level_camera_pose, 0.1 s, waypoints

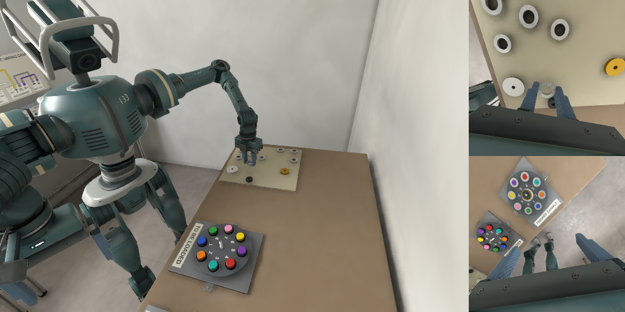R -318 377 229, 0 100 0, -78 0 -62, 110. L 13 621 857, 0 100 0, 82 0 -57, 32. Base. Camera 1542, -5 56 82, 100 9 0
R421594307500600500422500438110 L503655464500600500582500443032 B500500500

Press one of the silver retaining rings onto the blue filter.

L490647434500600500583500444022
